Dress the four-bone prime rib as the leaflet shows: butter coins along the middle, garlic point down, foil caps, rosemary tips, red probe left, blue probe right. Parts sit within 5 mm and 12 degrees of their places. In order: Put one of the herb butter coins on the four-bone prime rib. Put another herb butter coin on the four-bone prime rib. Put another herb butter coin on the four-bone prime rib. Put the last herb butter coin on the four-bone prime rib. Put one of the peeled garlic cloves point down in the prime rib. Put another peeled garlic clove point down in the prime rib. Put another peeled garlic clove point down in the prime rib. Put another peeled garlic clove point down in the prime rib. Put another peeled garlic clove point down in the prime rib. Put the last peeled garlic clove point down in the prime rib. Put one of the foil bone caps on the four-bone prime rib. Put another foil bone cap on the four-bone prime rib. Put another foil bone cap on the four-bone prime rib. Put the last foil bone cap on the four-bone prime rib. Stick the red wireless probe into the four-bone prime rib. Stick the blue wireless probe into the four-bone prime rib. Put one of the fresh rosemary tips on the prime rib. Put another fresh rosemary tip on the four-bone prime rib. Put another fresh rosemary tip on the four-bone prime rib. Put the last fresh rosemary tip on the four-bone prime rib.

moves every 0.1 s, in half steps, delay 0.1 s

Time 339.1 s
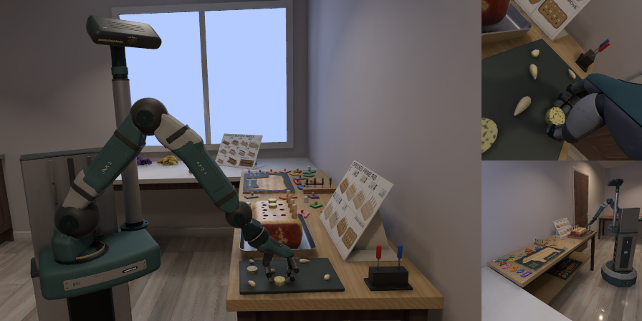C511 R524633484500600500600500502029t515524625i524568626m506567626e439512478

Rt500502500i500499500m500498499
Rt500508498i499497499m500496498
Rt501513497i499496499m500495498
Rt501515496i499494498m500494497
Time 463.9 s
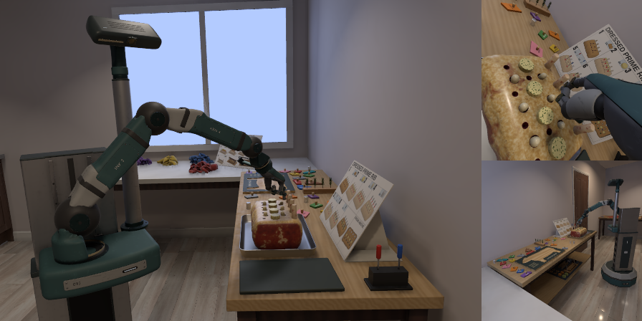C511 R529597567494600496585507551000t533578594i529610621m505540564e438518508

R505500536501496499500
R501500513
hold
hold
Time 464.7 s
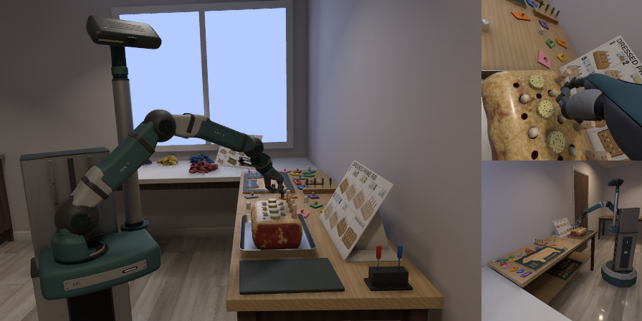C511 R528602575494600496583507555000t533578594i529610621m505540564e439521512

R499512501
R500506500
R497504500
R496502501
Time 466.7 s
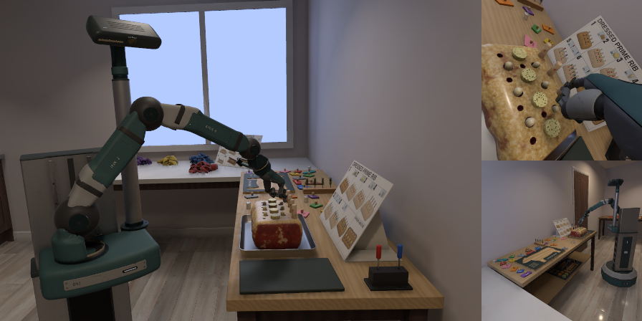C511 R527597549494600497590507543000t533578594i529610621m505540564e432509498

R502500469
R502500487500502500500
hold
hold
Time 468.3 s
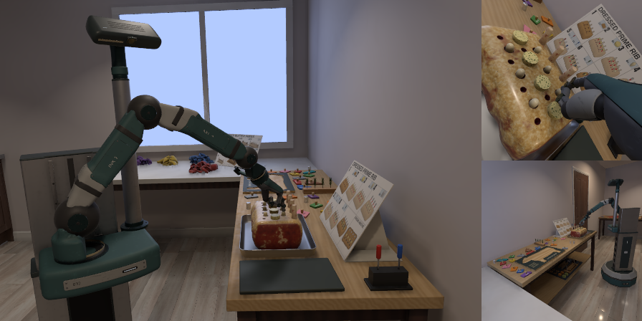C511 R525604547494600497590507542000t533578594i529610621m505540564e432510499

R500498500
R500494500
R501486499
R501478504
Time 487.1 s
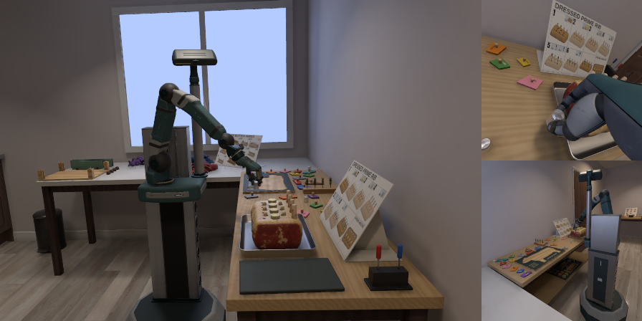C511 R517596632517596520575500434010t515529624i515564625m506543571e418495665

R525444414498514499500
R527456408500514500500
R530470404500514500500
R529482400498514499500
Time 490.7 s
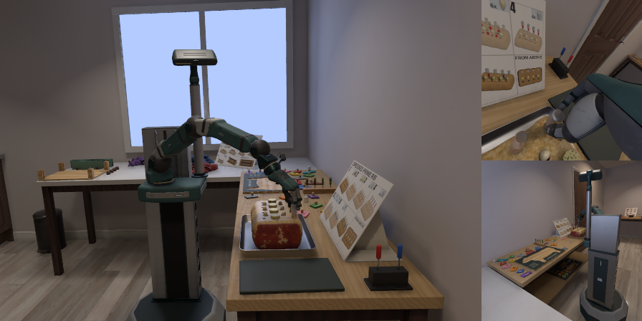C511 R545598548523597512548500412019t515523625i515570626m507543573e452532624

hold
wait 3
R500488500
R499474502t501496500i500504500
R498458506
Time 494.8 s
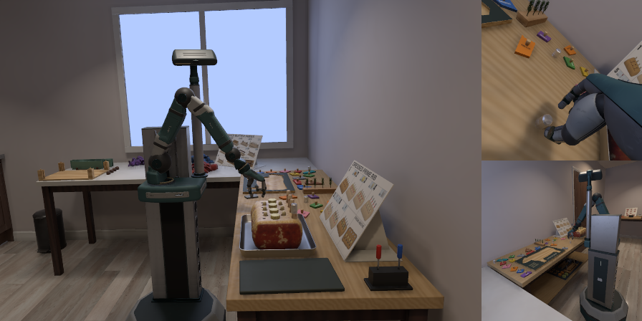C511 R519624664500600500600500490025t515519625i515574626m507544574e437501668

R504544501
R502540501
R502526501
R502512501
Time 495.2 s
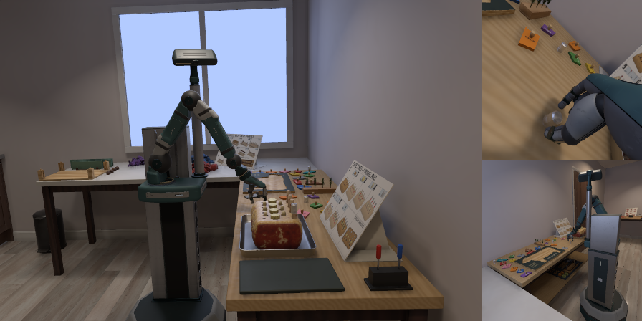C511 R520632664500600500600500490025t515519625i515574626m507544574e443505668

R500504500
hold
hold
Rt500507500i500494500
hold
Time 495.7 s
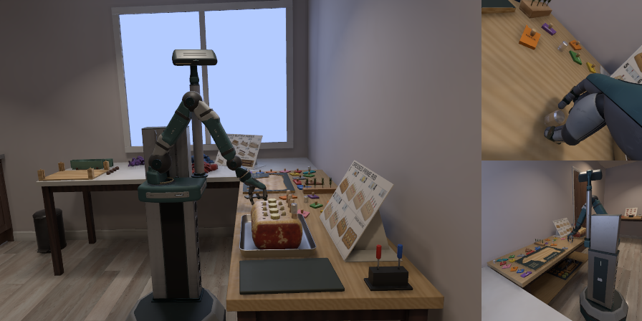C511 R520632664500600500600500490024t515520625i515574626m507544574e444505668

Ri500494500
Rt500505500i500494500
Rt500505500i500494500
Ri500494500
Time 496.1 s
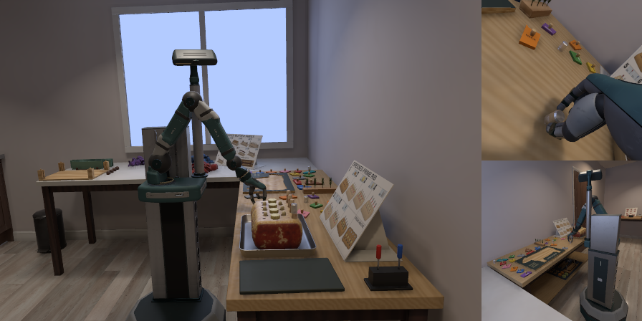C511 R520632664500600500600500490012t516528625i515566626m507544574e444505668

Rt499505500i500493500
Rt499502499i500496499
Rt500503499m500500499
Rm500500498
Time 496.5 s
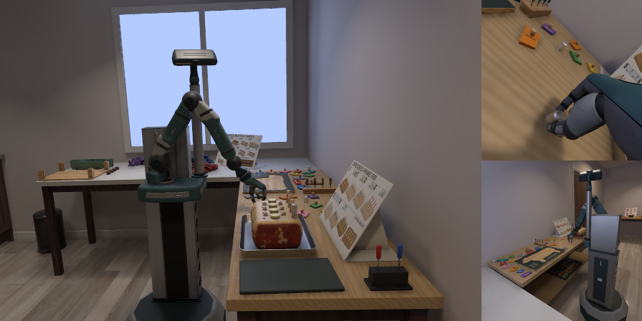C511 R520632664500600500600500490010t515529625i515563626m507544574e444505668

Rt501503499m500500497
hold
hold
R501486498
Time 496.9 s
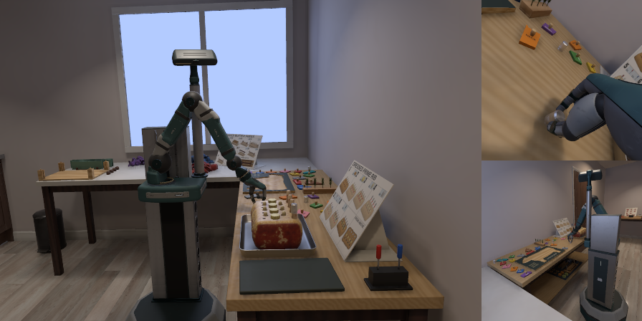C511 R520632664500600500600500490010t516529624i515563626m507544571e444505668

R501470496
R503452482500504500500
R507442467500508500500
R513434452500510500500
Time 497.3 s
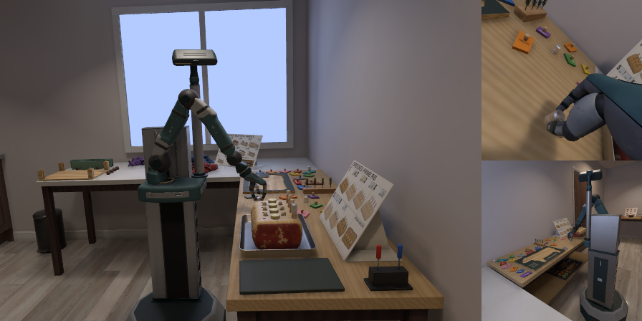C511 R521623660500600500599500487010t516529624i515563626m507544571e437501667

R516428440500512500500
R516424434500514500500
R516422432500514500500
R516422432500514500500
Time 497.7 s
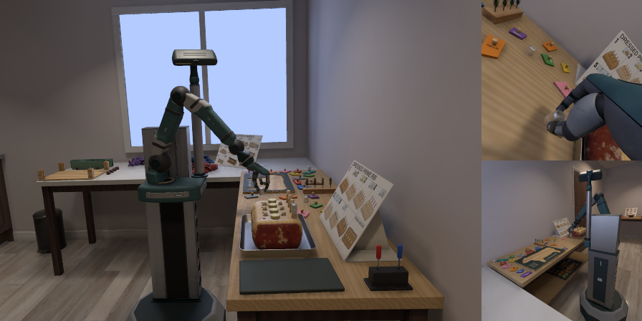C511 R524607648500600500597500477010t516529624i515563626m507544571e429498665

R516424432500512500500
R517428428500512500500
R517436422500514500500
R519446414500514500500
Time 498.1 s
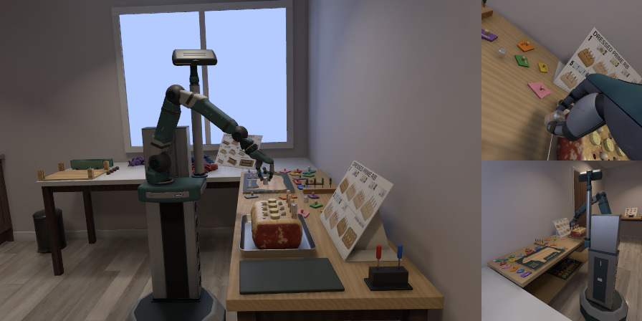C511 R528591633500600500595500468010t516529624i515563626m507544571e426497663

R521458408500514500500
R522474402500516500500
R523488400500516500500
R523498399498514499500
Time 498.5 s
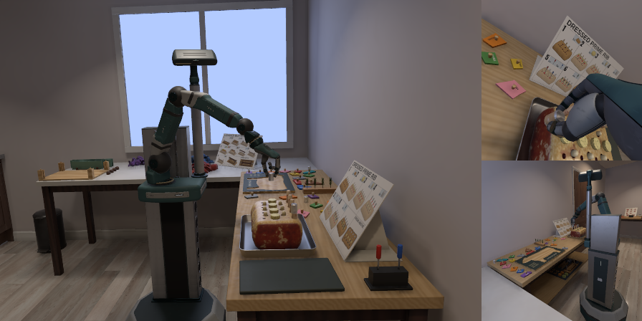C511 R533585613499600501590501457010t516529624i515563626m507544571e432500657

R523502399498514499500
R523504399498514499500
R523504399499514498500
R523506399499512498500
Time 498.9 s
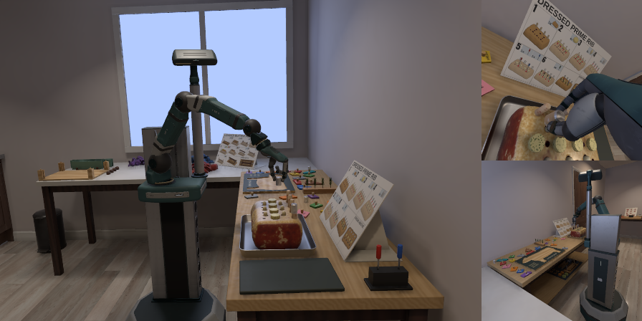C511 R539586592500600501585501448010t516529624i515563626m507544571e440507647

R523508399498512499500
R523508399498510499500
R522508404498510499500
R516506424499508498500
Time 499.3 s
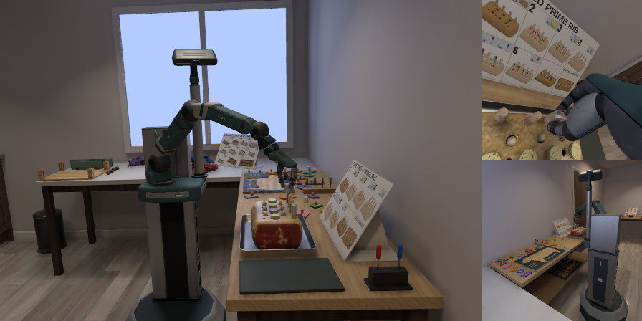C511 R544587571499600500581501441010t516529624i515563626m507544571e449519636

R512506447499506498500
R505502472
hold
hold
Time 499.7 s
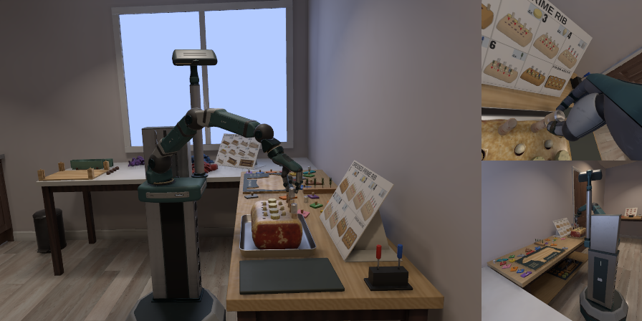C511 R546588563500600500579500439010t516529624i515563626m507544571e451524632

hold
R500506500
R502514501
R502524501
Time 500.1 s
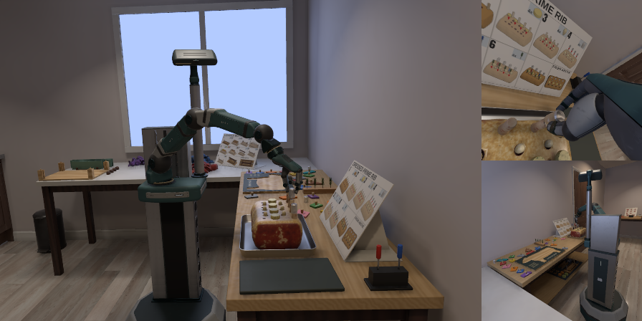C511 R546589563500600500579500439010t516529624i515563626m507544571e452524632

R500530500
R500532500
R500534500
R500526500
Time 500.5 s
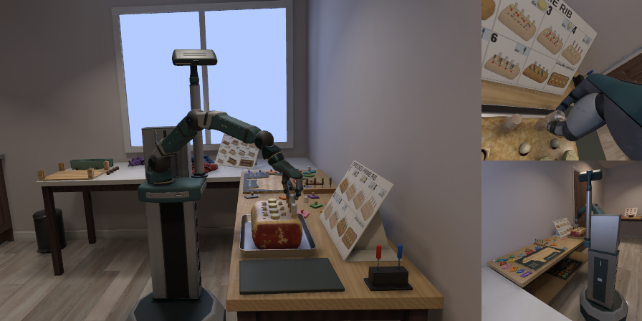C511 R546596563500600500579500439010t516529624i515563626m507544571e453525631

R500516500t499502500
Rt500501500i500499500
Rt500499500i500501500
Rt501497500i500504500
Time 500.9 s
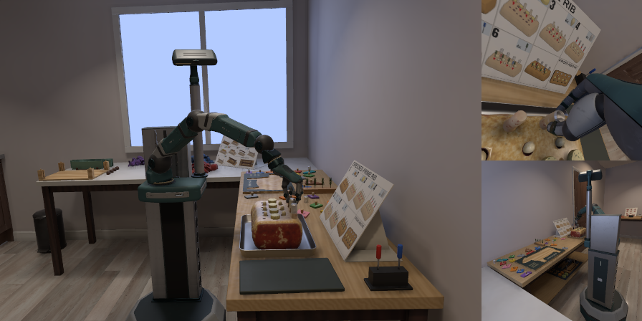C511 R546598563500600500579500439011t515528625i515563626m507544571e453526631

Rt500495500i500506500
Rt500494500i500507500m500500502
Rt500497500
Rt500499500i500502500
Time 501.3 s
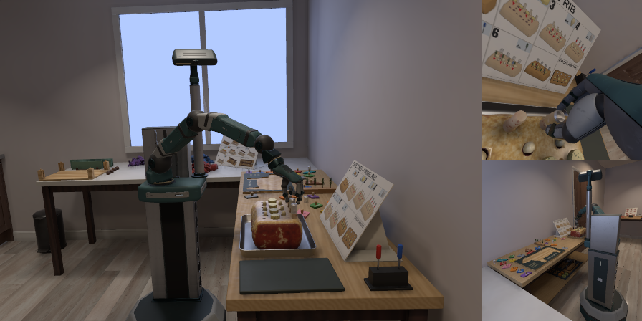C511 R546598563500600500579500439020t515523625i515570626m507544572e453526631

Rm500500502
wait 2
R498488499
R499476502t500496500i500504500
R504466516500498500500
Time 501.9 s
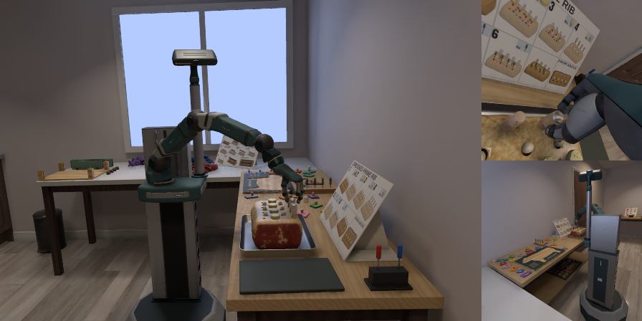C511 R546596563500600500579500439020t515522625i515571626m507544574e452525631

R510464534500494500500
R518474563500490500500
R526486588500486500500
R532490598500484500500
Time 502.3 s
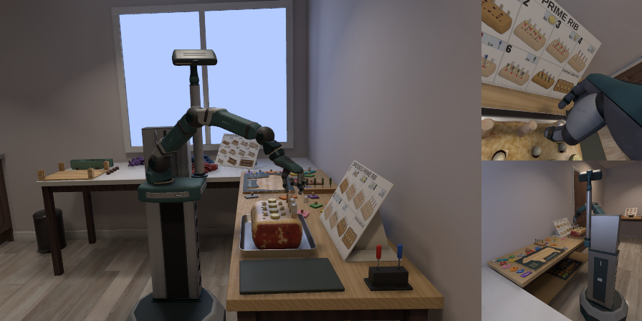C511 R550591576500600500583499445025t515519625i515575626m507544574e452520637

R531492600502484501500
R531494600502484501500
R531494601500484500500
R531496601500484500500
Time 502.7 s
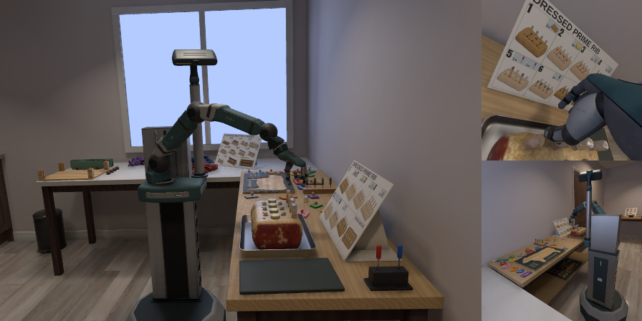C511 R556589597500600500589500455025t515519625i515575626m507544574e452516645

R531494601500484500500
R533496602502482501500
R533500602502482501500
R531502601500482500500
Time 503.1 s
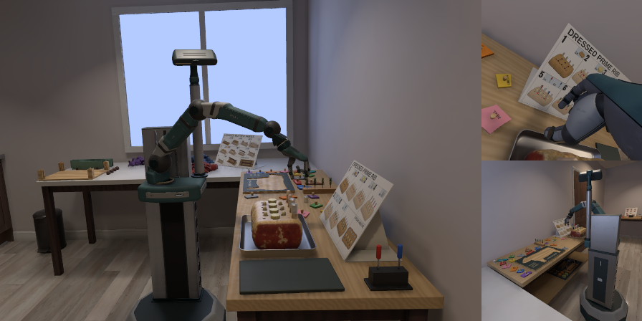C511 R563589618500600500594500467025t515519625i515575626m507544574e454515653

R531506601500484500500
R529516601502484501500
R529528599500484500500
R528538595500484500500
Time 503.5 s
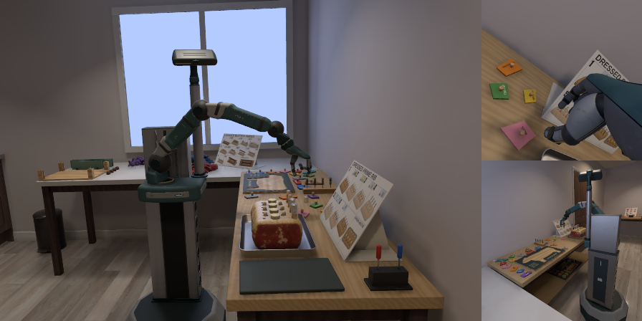C511 R569592639500600500598500479025t515519625i515575626m507544574e457516660

R527548590500486500500
R527556586500486500500
R525560583501486498500
R524562581501488498500
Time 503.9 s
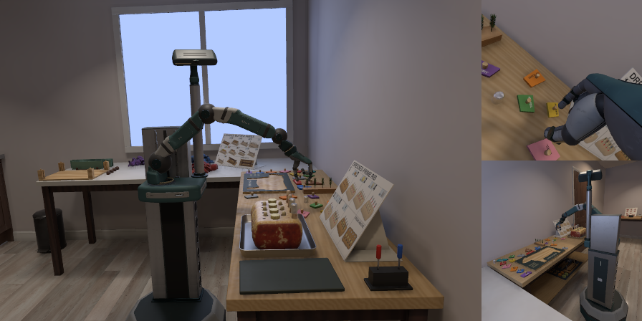C511 R575604657500600500600500490025t515519625i515575626m507544574e463522665

R522562580500488500500
R524562581500488500500
R523560577501488498500
R518548563501490498500
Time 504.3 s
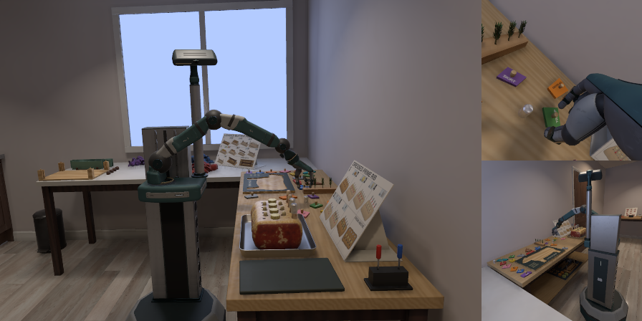C511 R580617674500600500600500499025t515519625i515575626m507544574e470530671

R511532544
R504516524500498500500
hold
hold
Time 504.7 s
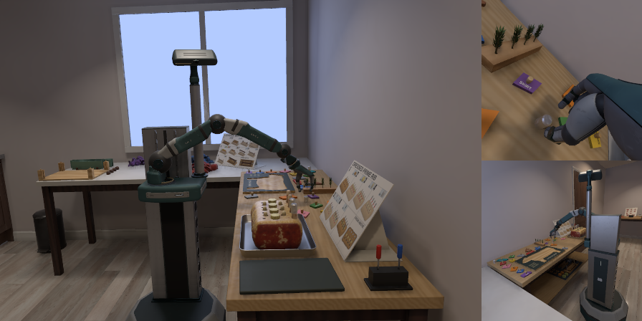C511 R582622680500600500600500502025t515519625i515575626m507544574e472533674

R500498500
R500502500500500500500
R502514501
R504528499
R504540499
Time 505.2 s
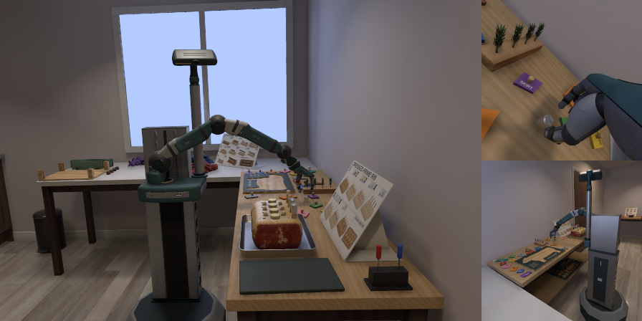C511 R582624680500600500600500502025t515519625i515575626m507544574e472534674

R502544499
R502534501
R502518501
R500508500
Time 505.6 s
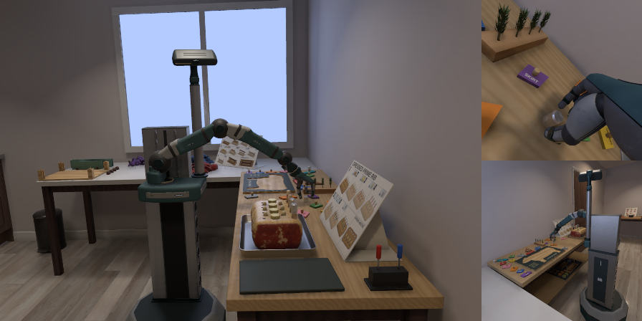C511 R583632680500600500600500502025t515519625i515575626m507544574e475539674

hold
hold
Rt500507500i500494500
hold
Ri500494500
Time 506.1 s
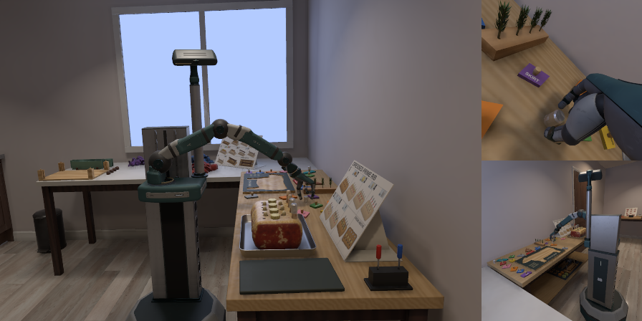C511 R583632680500600500600500502021t515522625i515572626m507544574e475539674

Rt500505500i500493500
Rt500505500i500494500
Rt500505500i500493500
Rt500505500i501493500
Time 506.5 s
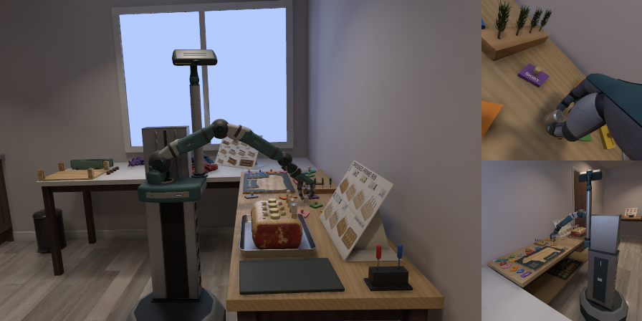C511 R583632680500600500600500502011t515528625i515565626m507544574e475539674

Rt500502499i500495499
Rt500502499m500500498
Ri500497498m500500497
hold
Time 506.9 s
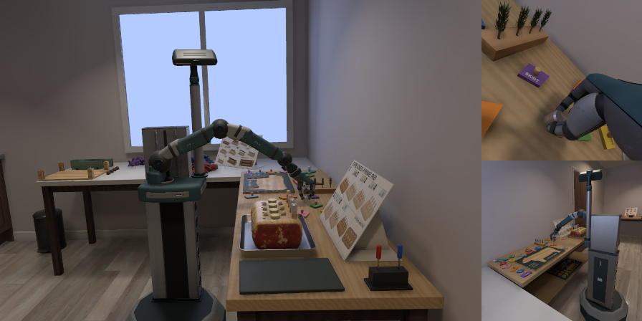C511 R583632680500600500600500502011t515528625i515562626m507544573e475539674

hold
hold
R501484498
R500468494
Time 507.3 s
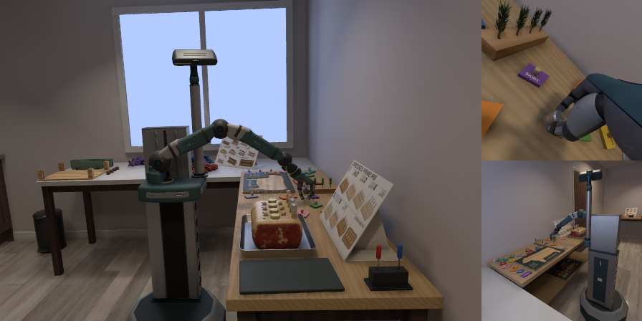C511 R583632680500600500600500502011t515528625i515563625m507544571e475539674

R494454476500504500500
R491446456500508500500
R489440435500510500500
R486438420500512500500
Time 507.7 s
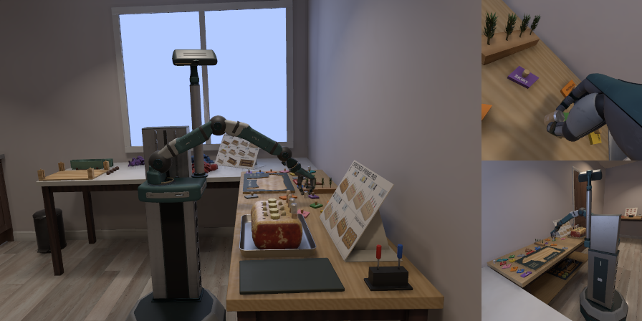C511 R582622673500600500600500498011t515528625i515563625m507544571e471532670

R482438414500514500500
R481442410500514500500
R477446407500514500500
R476450406500516500500
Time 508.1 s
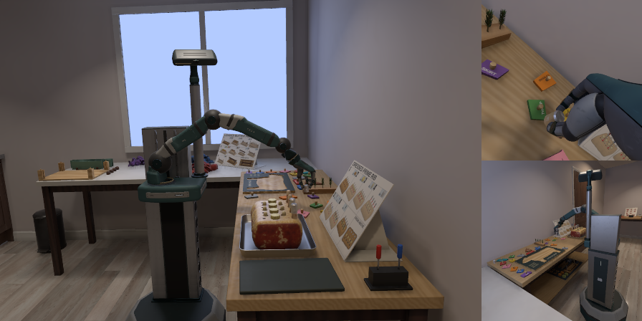C511 R578609655500600500599500488011t515528625i515563625m507544571e466525663

R472454403499516502500
R470456403499516502500
R468458404500516500500
R464460403500516500500
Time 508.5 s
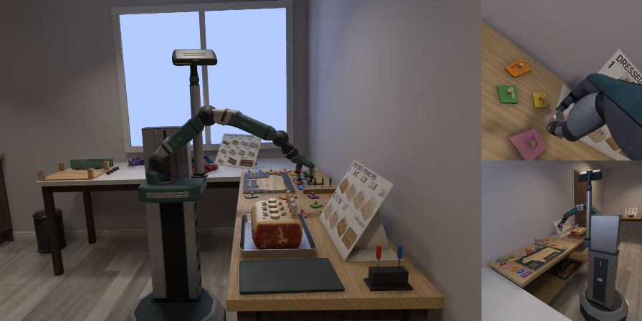C511 R572599635500600500597500476011t515528625i515563625m507544571e460520657

R460464402500516500500
R458470402500516500500
R456472401500516500500
R454474403499516502500
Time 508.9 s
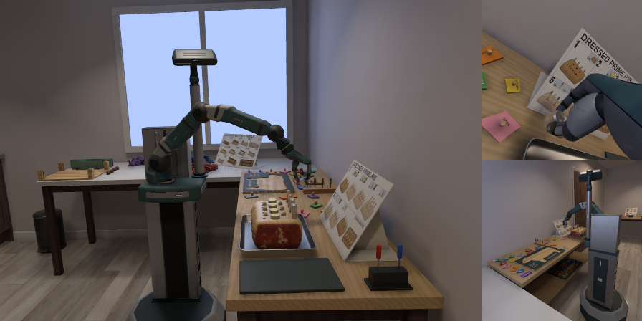C511 R564592614500600500593500464011t515528625i515563625m507544571e455517650

R452478402500516500500
R452484402500518500500
R452492402500518500500
R453498405500516500500
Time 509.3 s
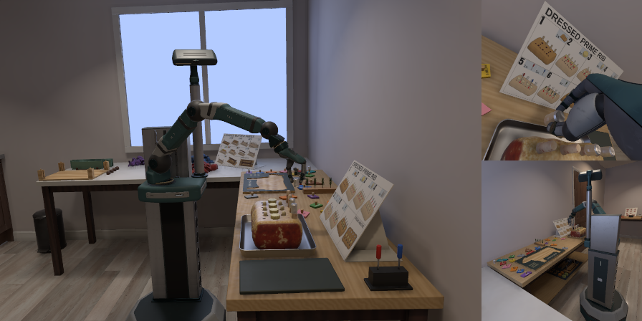C511 R554588594500600500588500452011t515528625i515563625m507544571e450516644

R461502421500512500500
R471502445500508500500
R485500471500504500500
hold
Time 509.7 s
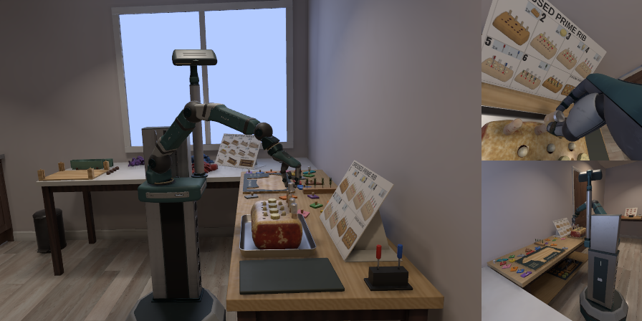C511 R547588580500600500583500445011t515528625i515563625m507544571e449516639

hold
hold
R499506498500500500500
R501514498
R500522500
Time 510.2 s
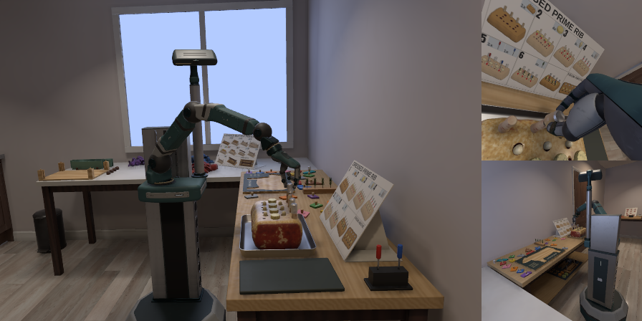C511 R547589579500600500583500445011t515528625i515563625m507544571e449517639

R500528500
R500534500
R500536500
R500526500
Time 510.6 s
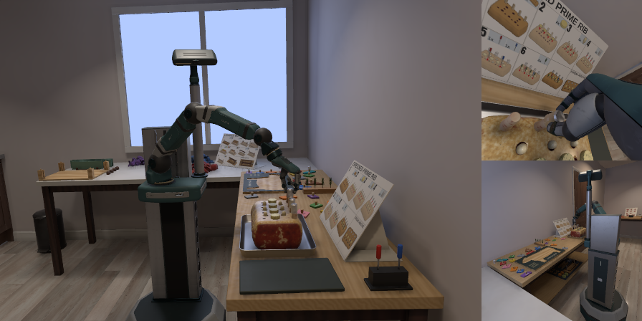C511 R547595579500600500583500445011t515528625i515563625m507544571e450519638

R500514500i500499500m500500499
Rt500501500
Rt500499500i500501500m500500501
Rt500496500i500503500m500500501
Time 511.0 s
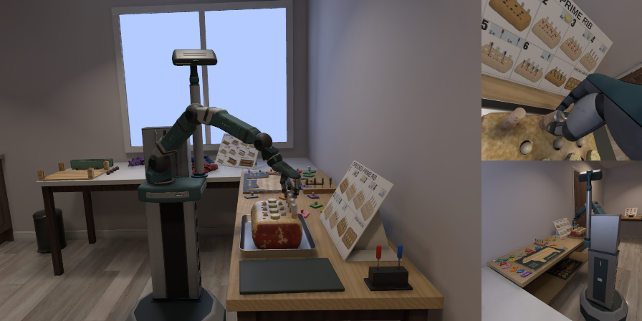C511 R547598579500600500583500445011t515528625i515563626m507544571e451519638

Rt500494500i500505500
Ri500506500m500500501
Rt500498500m500500502
hold
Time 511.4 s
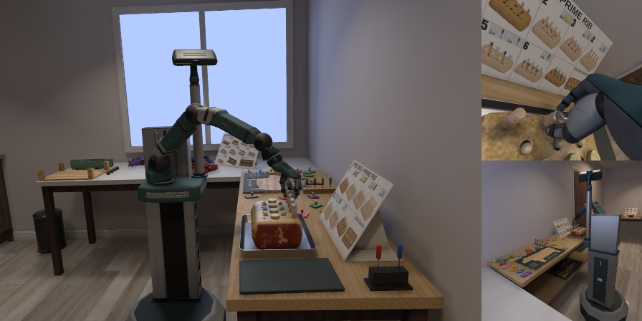C511 R547598579500600500583500445019t515522625i515568625m507544572e451519638

Rt500501500m499500501
Rm499500501
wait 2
R500488500
R498476501t500496500i500504500
